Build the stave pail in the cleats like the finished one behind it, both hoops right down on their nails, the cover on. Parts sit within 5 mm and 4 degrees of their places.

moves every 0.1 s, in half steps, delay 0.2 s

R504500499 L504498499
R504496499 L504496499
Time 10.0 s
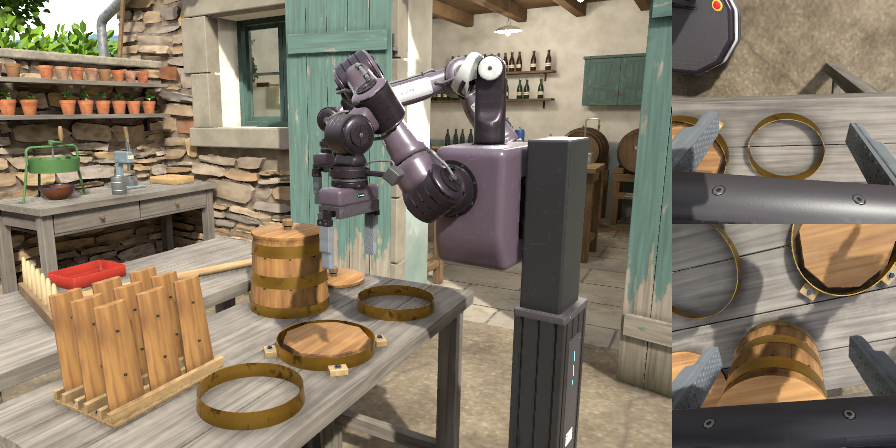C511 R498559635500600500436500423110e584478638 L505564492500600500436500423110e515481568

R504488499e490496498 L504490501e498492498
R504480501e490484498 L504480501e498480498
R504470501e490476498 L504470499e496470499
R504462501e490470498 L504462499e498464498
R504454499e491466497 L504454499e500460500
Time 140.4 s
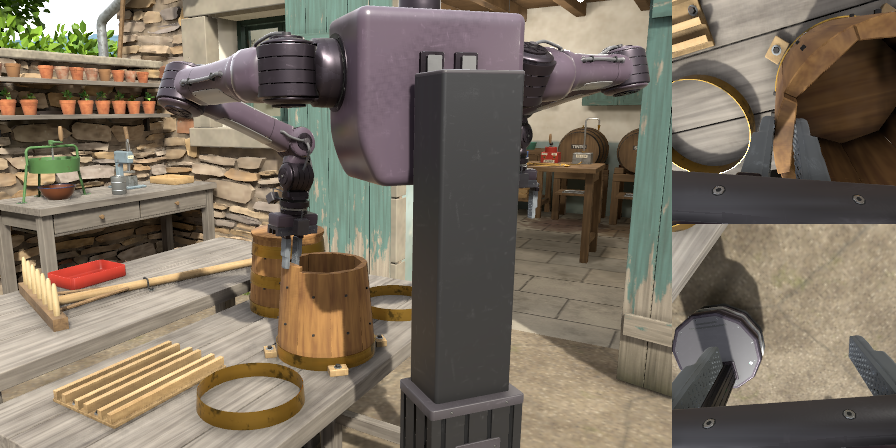C511 R616571620499600500596501526110e653480559 L472591577491600500580507560016e425488538

L500508498
hold
L500500498
hold
hold
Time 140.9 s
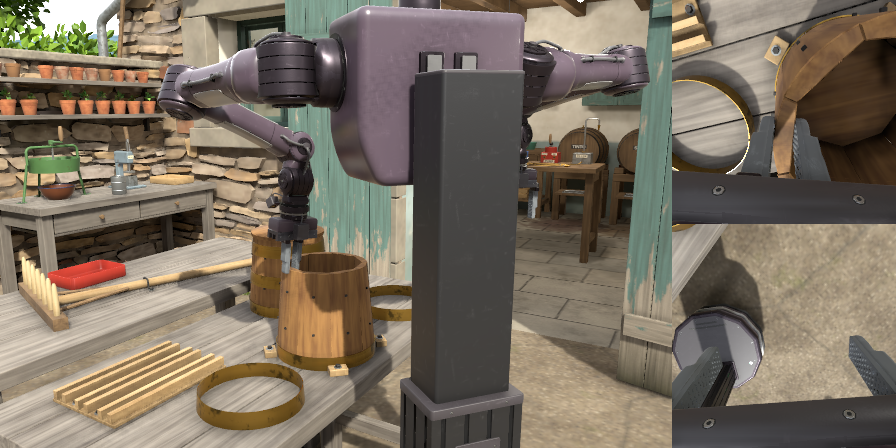C511 R616571620499600500596501527110e653480559 L472593577491600500580507560016e426489538

L497500496500500500525
hold
hold
hold
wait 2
L500496498
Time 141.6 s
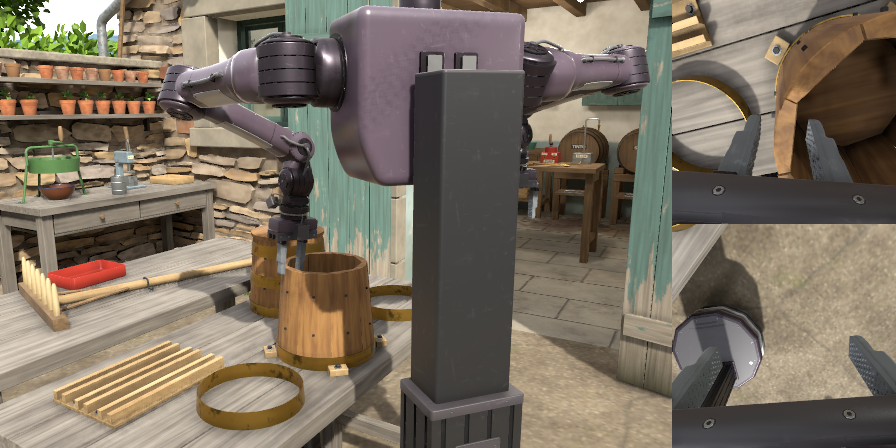C511 R616571620499600500596501526110e653480559 L472593577491600500580507560041e426489538

L502488498e500490502
L502476498e498484500
L502456498e496476499
L503440495e493468497
Re495494507 L505446493e498460498
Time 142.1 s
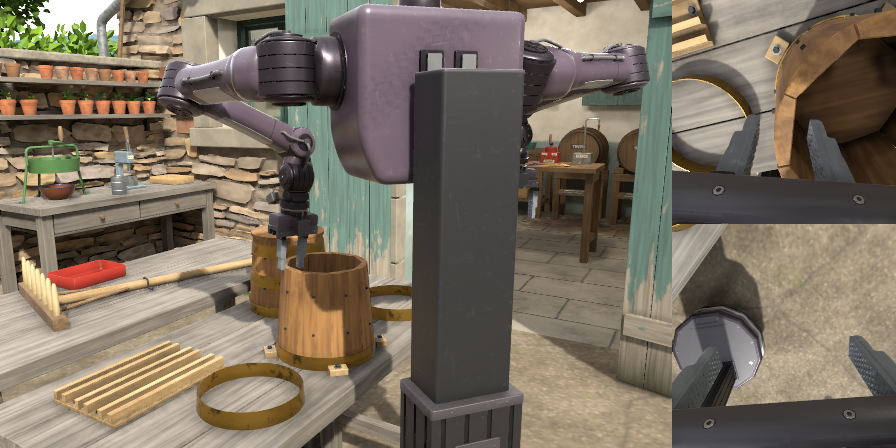C511 R616571620499600499596501526110e652479559 L472590577491600500580507560041e426487538

L506460489500500498500e502460500
L510458474499500496500e495466491
L517444463501500494500e489458481
L523434452501500492500e488442475
L524430446499500492500e492438473
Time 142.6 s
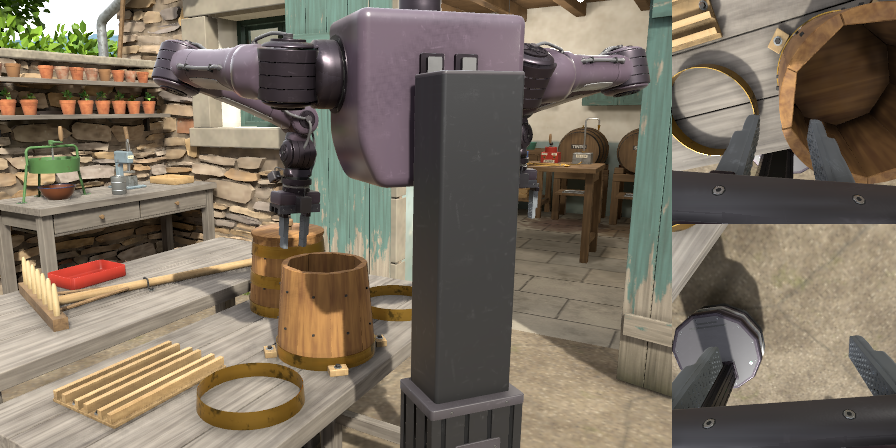C511 R616570620499600500596501526110e653480559 L475575573493600500580505560041e424478536

L521436452499500492500e494448473
L516450461499500494500
L509470476
L502486490
L501494496500500498500
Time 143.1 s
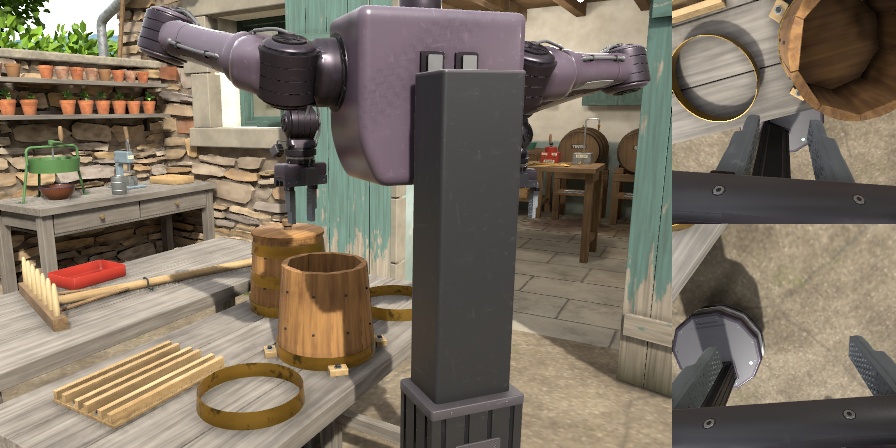C511 R616571619499600500596501526110e652479559 L480559562499600501580500560041e421464528

hold
L499500496
hold
hold
hold
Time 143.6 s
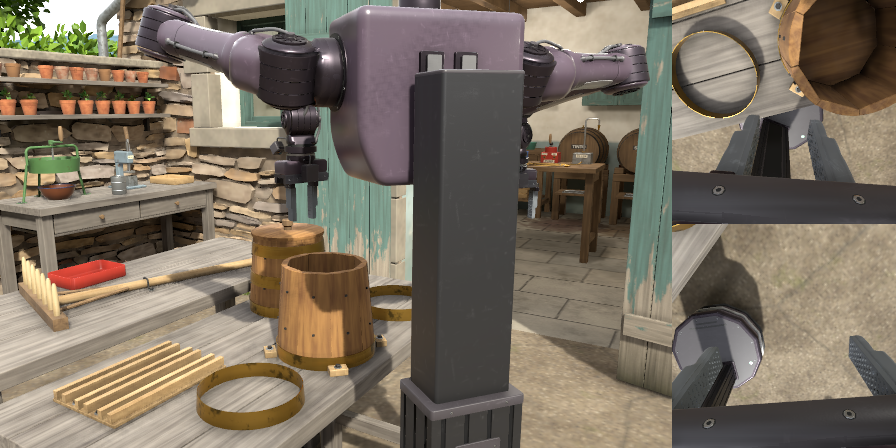C511 R616571620499600500596501526110e652479559 L481558561500600500580500560041e420463527

B501498502
B504493509
B508486518
B513479528
B517472536
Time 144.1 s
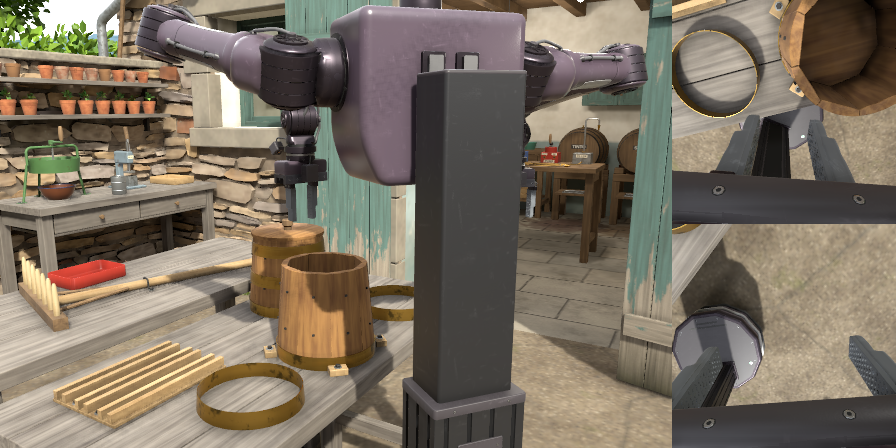C511 R615570622500600500596501528110e653479562 L481558561500600500579500561041e421463527

B521466545
B524461552
B527457558
B530453563
B533450568
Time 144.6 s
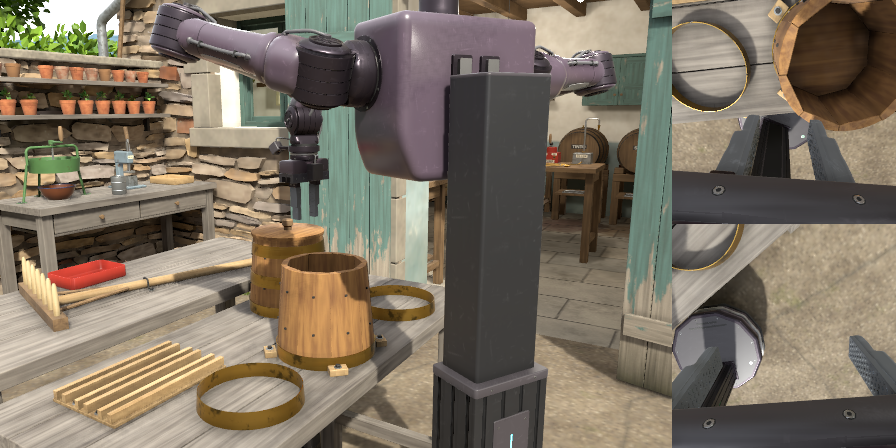C511 R603571654499600499589501546110e651479603 L483558569500600500566500575041e431463523

B534448571
B535447573
B536446573
B535446571
B533448569
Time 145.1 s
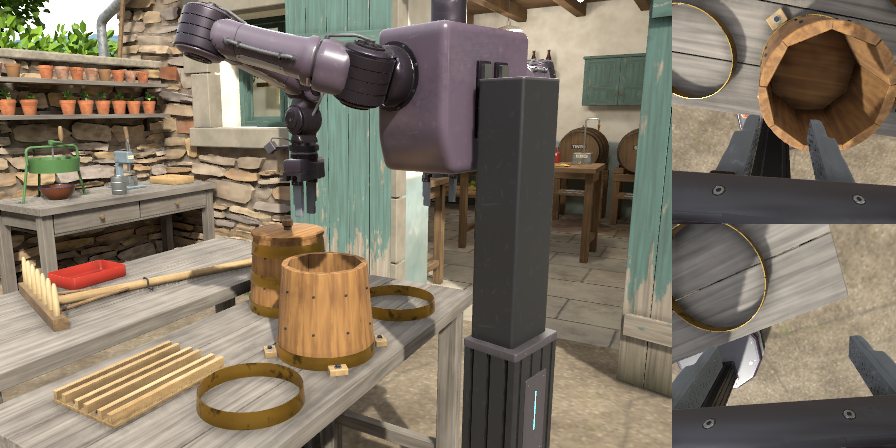C511 R577570690500600499575500566110e640479646 L482558578500600500545500589041e442463521

B532451567
B530454563
B527458557
B523463550
B520469542
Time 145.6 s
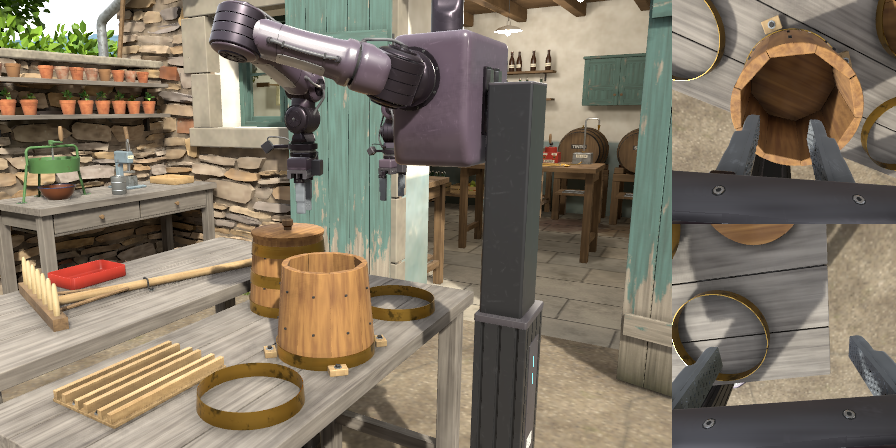C511 R540571722500600499554501584110e608479702 L479558588500600500519500598041e458463522

B515474534
B512481526
B507488516
B503495506
hold
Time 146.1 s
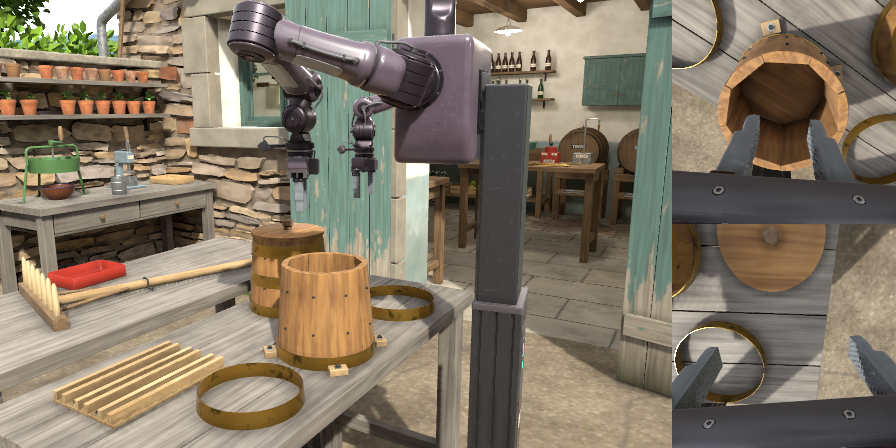C511 R523570731500600499543501590110e592479719 L478558591500600500508500600041e463463524

hold
hold
hold
hold
hold
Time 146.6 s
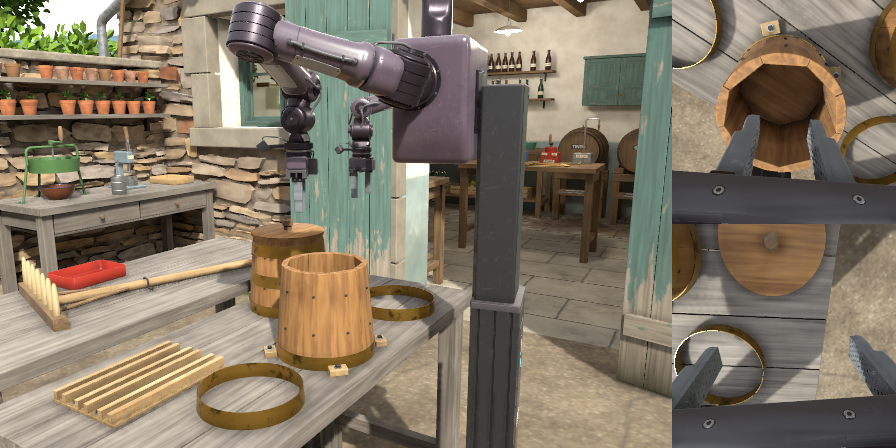C511 R522570731500600500543500590110e591479720 L478558591500600500507500600041e464463524

hold
hold
hold
R505502493500500500460 L500500490500500500503
R510512488500498500460 L495502479
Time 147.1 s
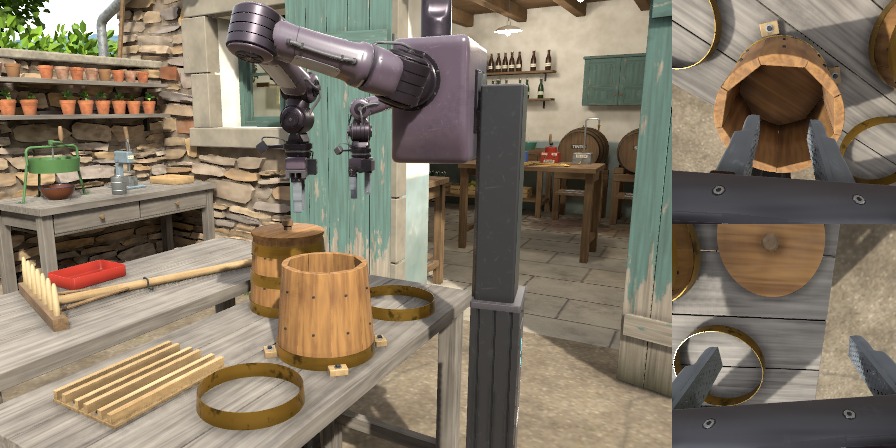C511 R522571732500600499543501590110e591479720 L477558592500600500507500600041e464463524

R519532477502494500460 L483506452
R529552463504492499500 L471512426
R539570450504490499460 L463516402
R546580440504488499460 L459516391
R550586440504488499469e512526496 L459516387e563530397
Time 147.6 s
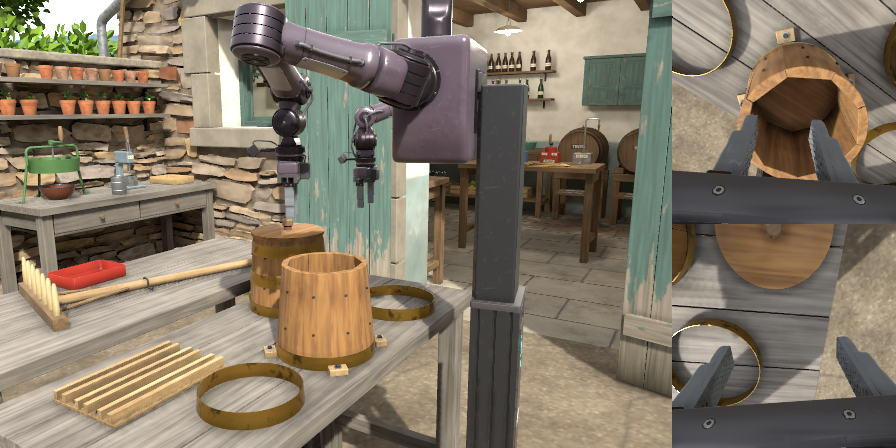C511 R526580726501600501539499592081e593481720 L472560580500600500507500600044e467466513

R548586442504486499500e504526499 L457516389e569532409
R553596437504486499500 L455518391e570538425
R552592440504486499500 L457518391e571542433
R546586442504486499500e478526503 L457516391
R546582444504488499500e478536501 L457518389
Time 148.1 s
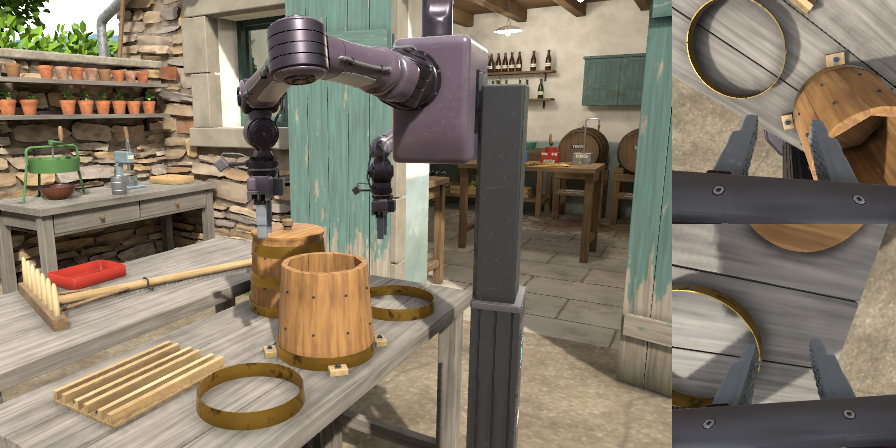C511 R539604710502600505527495596043e595487720 L460565549500600501507499600044e485475486

R541570453504490499500 L457518391
R533556465502492502500 L457516391
R521546477 L458514393
R512542488500498500500 L458514397
R506544497500498500500e479528497 L465512414
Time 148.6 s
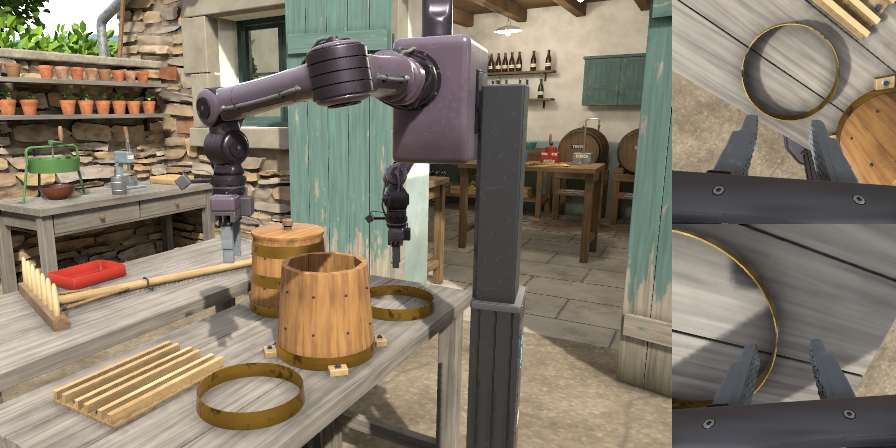C511 R549624697501600508517491598043e588495720 L447571518501600501507499600044e502485475

R502544500e481532495 L472510433
R502532500 L484504460
R502518502 L495500483
L499498496
hold
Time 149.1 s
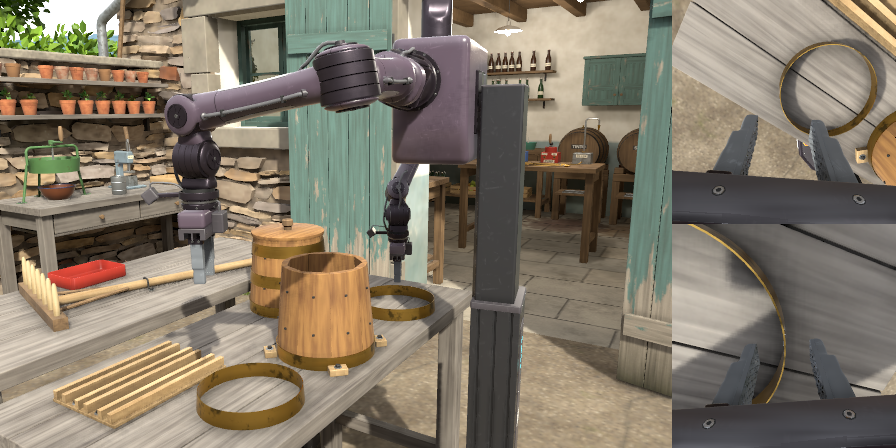C511 R550634696501600509516491598043e582502719 L439574499500600501507499600044e505487473

hold
hold
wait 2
R503502504 L505496503
L505496505
hold
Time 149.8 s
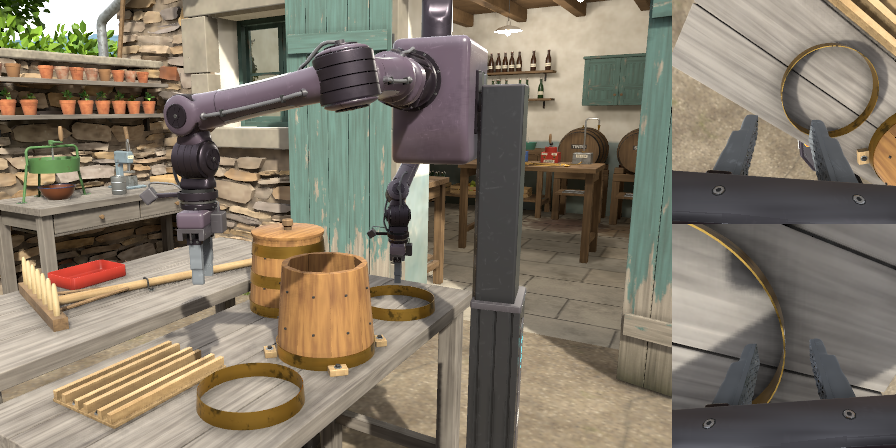C511 R550635696501600509516491598043e582503719 L439574499500600500507500600044e505487474

hold
hold
R500510502
R500520502
R500530502
R498536502
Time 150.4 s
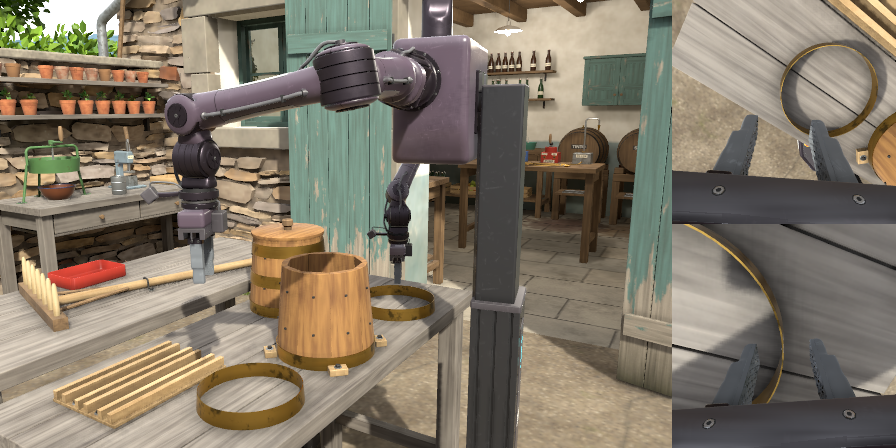C511 R550636697501600509516491598043e581503719 L439573500500600500507500600044e505487474

R500530502
R500516502500500500460
R502506502500500500460
R502500502500500500460
hold
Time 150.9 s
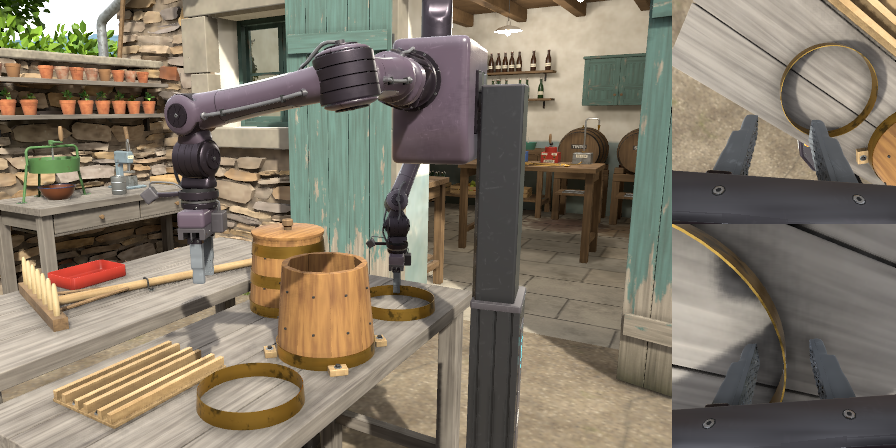C511 R549643697502600508516491598043e577508718 L439574500500600500507500600044e505487474

R502500502500500502462
hold
R504500499500500500500
hold
R502498500
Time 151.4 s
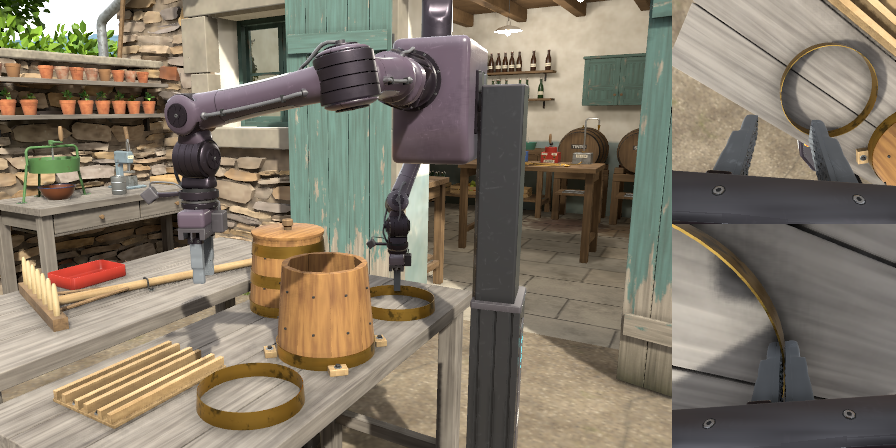C511 R549644697501600509516491598001e577508718 L439573500500600500507500600044e505487473

R502486500
R502470500
R500448500
R497428496
R490426489498496500500
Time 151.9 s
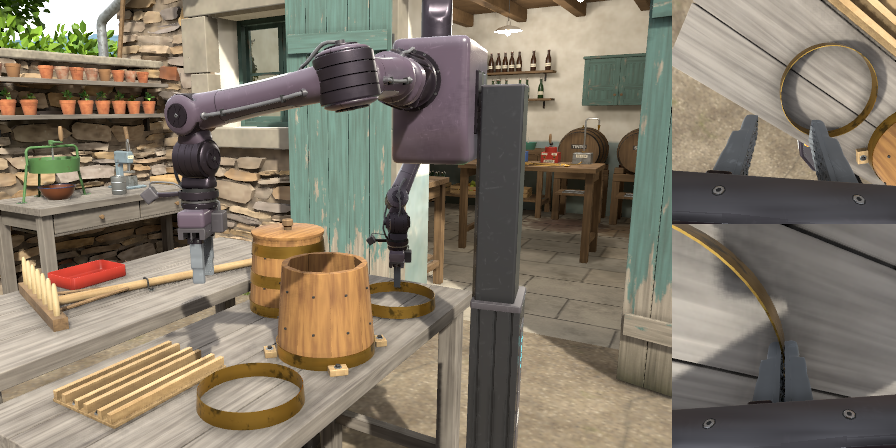C511 R550639697501600510516490598001e579506718 L439574500500600500507500600044e505487474

R485430478498490500500
R473422468498486500500
R465408459498484500500
R461402457498484500500
R463400457498484500500e486480502
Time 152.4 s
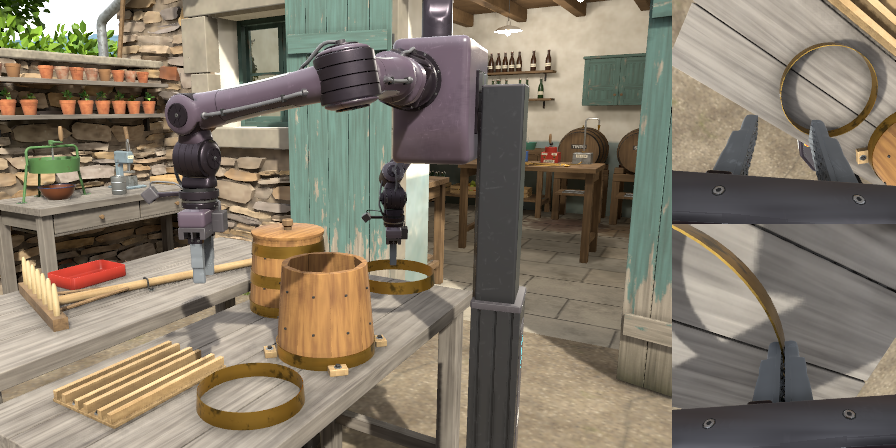C511 R544618691501599510508490599001e587497720 L439573500500600500507500600044e505487474

R463400455498484500500e473480506
R463402455498482500500
R461406453498482498500
R458412450498480498500
R451434441498476500500e400476495
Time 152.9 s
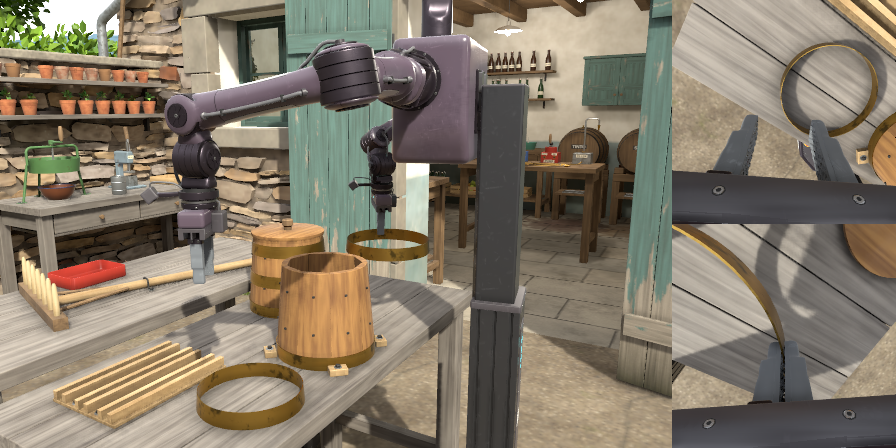C511 R533590679499599510491490599001e582492721 L439574500500600500507500600044e505486474

R441458430498472500500e370460483
R431478421498470498500e351448464
R427492416498468498500e356444443 Le498496500
R426500414496464501500e370450427
R428500414496464501500e393472423
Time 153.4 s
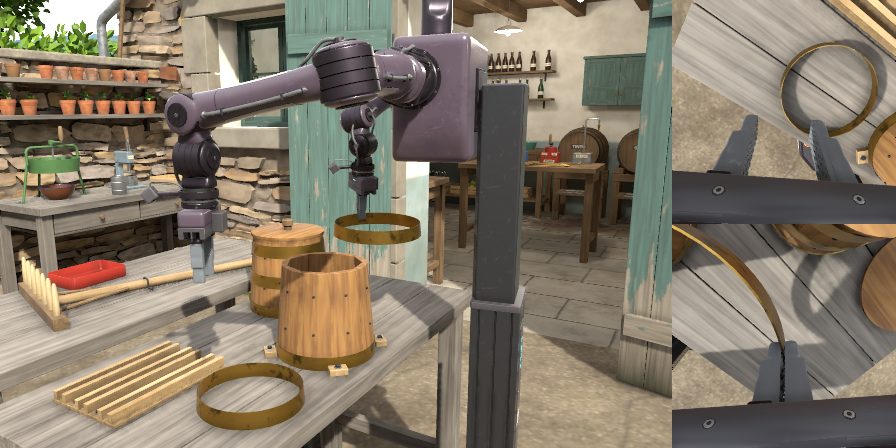C511 R516577660497599510466490593001e551483717 L439573500500600500507500600044e505486474

R426496412496466501500e412490426
R428496412496464499500
R426496414498464498500
R426498414498466500500
R426498412496466501500
